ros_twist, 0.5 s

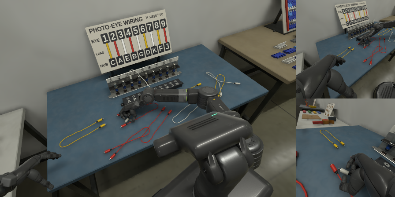R 562 -36 0, -23 42 -88, 88 48 0, 13, tips 17 27 106, 17 67 108, 6 44 74, -10 41 66, -21 39 59. L 431 349 162, -21 -42 -88, -89 45 0, 96, tips 15 12 123, 21 -106 124, 4 -106 125, -13 -107 122, -28 -104 102. Base. Camera 27 141 785, 57 -36 -74, -59 -81 -6

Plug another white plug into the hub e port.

right_twist: {linear: {x: 0.007, y: -0.024, z: 0.044}, angular: {x: 0.00, y: 0.00, z: -0.06}}
right_gripper: {position: 0.013}
right_thumb: {thumb_x: 0.000, thumb_y: 0.000, thumb_z: 0.000}
right_index: {index_x: 0.000, index_y: 0.000, index_z: 0.000}
right_middle: {middle_x: 0.000, middle_y: 0.000, middle_z: 0.000}
right_ring: {ring_x: 0.000, ring_y: 0.000, ring_z: 0.000}
right_little: {little_x: 0.000, little_y: 0.000, little_z: 0.000}
left_twist: {linear: {x: 0.000, y: 0.000, z: 0.000}, angular: {x: 0.00, y: 0.00, z: 0.00}}
left_gripper: {position: 0.096}
left_thumb: {thumb_x: 0.000, thumb_y: 0.000, thumb_z: 0.000}
left_index: {index_x: 0.000, index_y: 0.000, index_z: 0.000}
left_middle: {middle_x: 0.000, middle_y: 0.000, middle_z: 0.000}
left_ring: {ring_x: 0.000, ring_y: 0.000, ring_z: 0.000}
left_little: {little_x: 0.000, little_y: 0.000, little_z: 0.000}
cmd_vel: {linear: {x: 0.000, y: 0.000}, angular: {z: 0.000}}
